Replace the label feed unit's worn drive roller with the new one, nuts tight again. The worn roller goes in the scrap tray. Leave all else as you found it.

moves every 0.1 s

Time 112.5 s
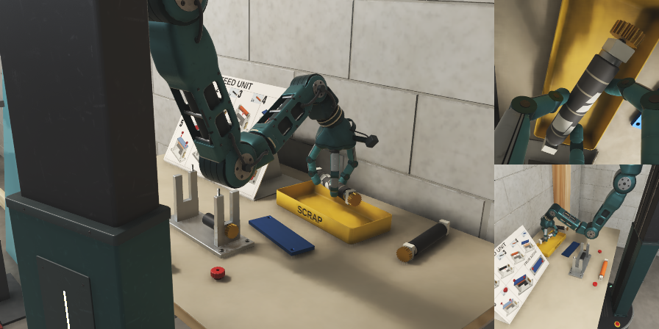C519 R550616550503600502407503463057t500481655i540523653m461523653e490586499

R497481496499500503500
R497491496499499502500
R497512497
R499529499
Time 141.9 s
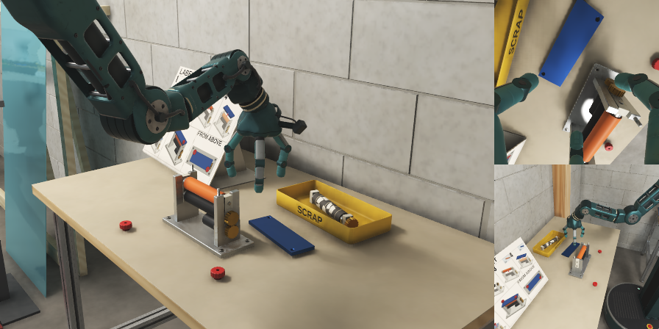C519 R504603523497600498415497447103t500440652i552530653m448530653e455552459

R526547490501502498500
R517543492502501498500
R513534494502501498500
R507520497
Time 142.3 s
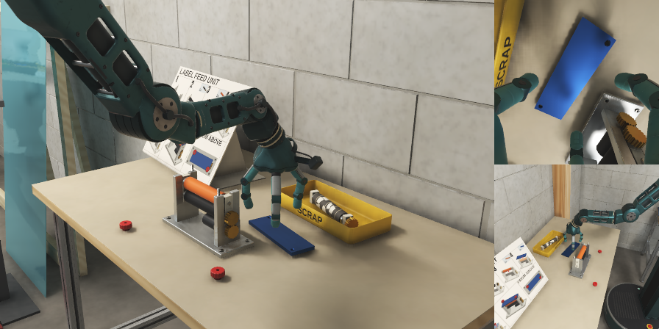C519 R513620519499600500414499449103t500440652i552530653m448530653e459551458

hold
hold
hold
hold
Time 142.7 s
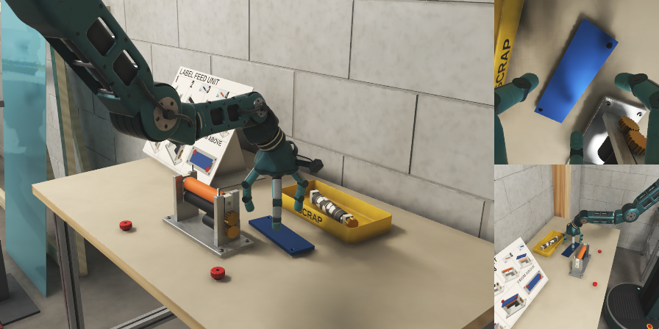C519 R514622519500600500414500449103t500440652i552530653m448530653e460551458

hold
R500510499
R500519499
R500522499500501500500
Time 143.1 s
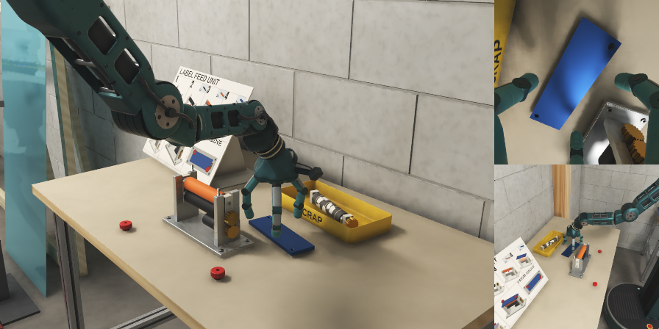C519 R514627519500600500414500449103t500440652i552530653m448530653e460550459

R501520500
R500518499
R500515499
R500509500
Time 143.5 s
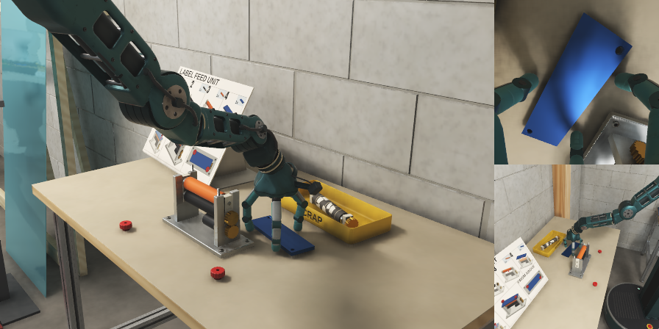C519 R514633519500600500413500450103t500440652i552530653m448530653e463547462

hold
hold
hold
Rt500504500i498499500m502499500
Rt500510500i493496500m506496500
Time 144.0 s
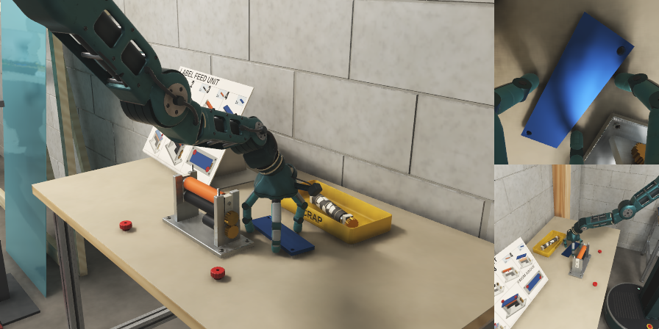C519 R514634519500600500413500450101t500442652i551530653m449530653e463546463

Rt500513500i490494500m509495500
Rt500509500i490494500m510494500
Rt500508500i490494500m510494500
Rt500497500i490494500m510494500
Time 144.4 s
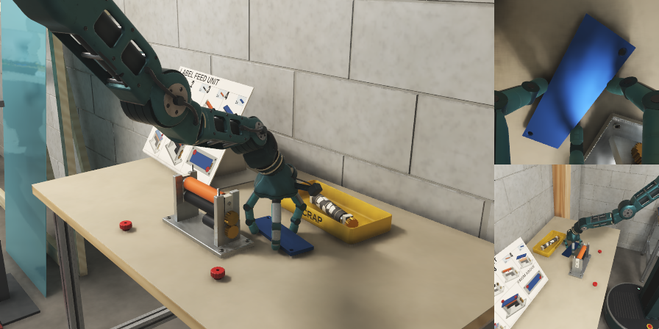C519 R514634519500600500413500450079t500452653i541524653m459524653e463546463

Rt500501500i498499500m502499500
Rt500506499i496498499m504498499
Rt500513498i495497498m505497498
Ri493495498m506495498
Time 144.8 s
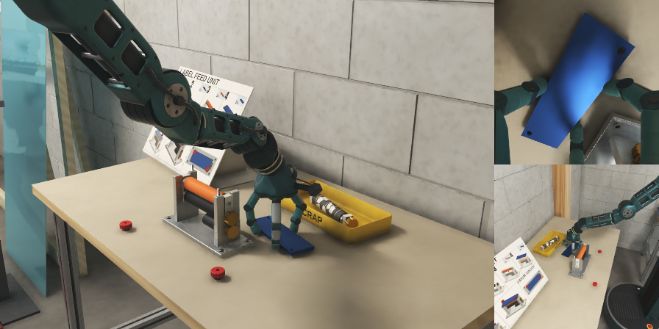C519 R514634519500600500413500450074t500452652i538522652m462522652e463547463

Rt500514498i492494498m508494498
Rt500513498i492494498m507494498
Rt500512499i493494499m507494499
Ri493493499m507494499
Ri494493499m506493499
R500498500i494493498m506493498
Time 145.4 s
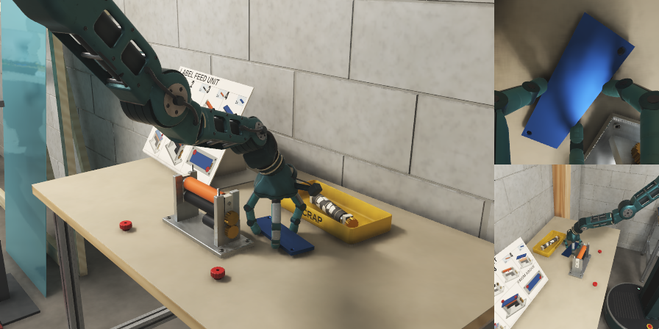C519 R514634519500600500413500450073t500452653i537521652m463521652e463547463

R501491500i494493498m505493498
R500481501i495492499m505493499
R497473503500499499500t500513498i495492499m504492499
R492467506499497499500i496492499m504492499
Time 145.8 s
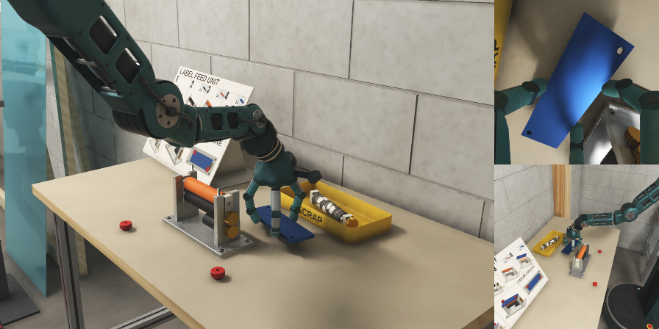C519 R513626519500600500414500449072t500451653i537521652m463521652e460550460

R486460510499495500500i496492499m504492499
R482455513500494500500i496492499m504492499
R477453514500493500500i496492499m503492499
R473452514499493500500i497492499m503492499
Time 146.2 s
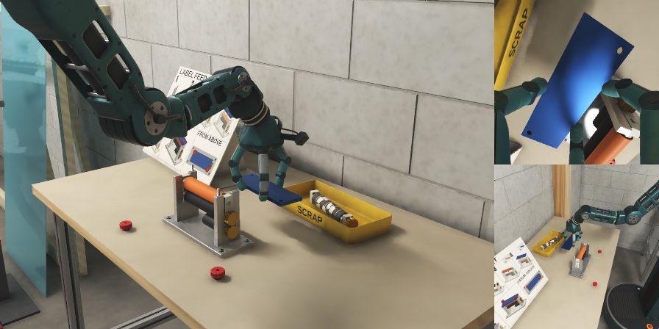C519 R505607525501600500419501441072t500451653i537521652m463521652e455553458

R465456510499494501500i497492499m503492499
R457464505500495501500i497492499m503492499
R451478499501497500500i497492499m503492499
R450490494i497492499m503492499
